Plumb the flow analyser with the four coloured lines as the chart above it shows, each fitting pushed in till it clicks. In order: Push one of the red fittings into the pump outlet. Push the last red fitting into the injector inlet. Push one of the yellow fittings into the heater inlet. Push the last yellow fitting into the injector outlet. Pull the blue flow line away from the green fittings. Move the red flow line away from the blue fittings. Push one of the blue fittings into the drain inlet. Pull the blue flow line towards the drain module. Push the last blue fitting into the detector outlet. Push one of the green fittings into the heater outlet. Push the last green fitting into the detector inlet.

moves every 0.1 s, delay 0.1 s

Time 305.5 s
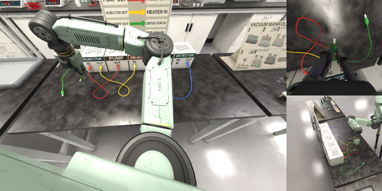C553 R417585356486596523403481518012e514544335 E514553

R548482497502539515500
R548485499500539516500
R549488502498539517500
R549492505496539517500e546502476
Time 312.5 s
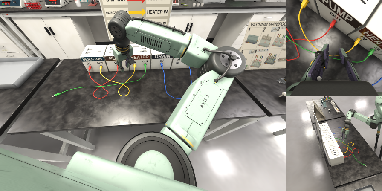C553 R467587374484593534576489564030e558546317 E514553

R438501474510474497500e470496519
R440502475509475496500e466495519
R441503475509476496500e462495519
R441503475508476495500e457508524
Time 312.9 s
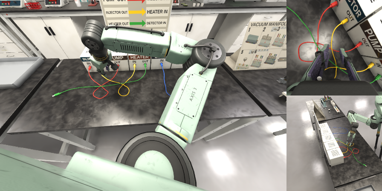C553 R442587363475588540547475585030e545544325 E514553

R440504474507476495500e452514525
R439506475506475495500e450509520
R439506474506475495500e449502514
R441506474506476494500e448499509
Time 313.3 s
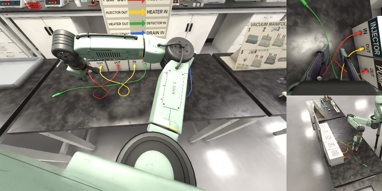C553 R416589353468586539513463592030e526547334 E514553

R442507475505476495500e448500506
R441507475504476495500e448503504
R446507477504477496500e452505501
R453506479504480497500e458505499
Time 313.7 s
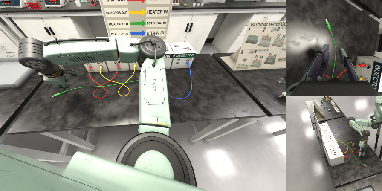C553 R391592342462586533478457587030e503547337 E514553

R467504486503486498500e471504498
R480502492502492499500e484503499
R492501498e494502500
R498500500500499501500
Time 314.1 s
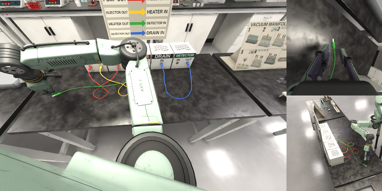C553 R376593335459587529457454578030e489548336 E514553

hold
hold
R499503503498500496500
R498507506495499491500
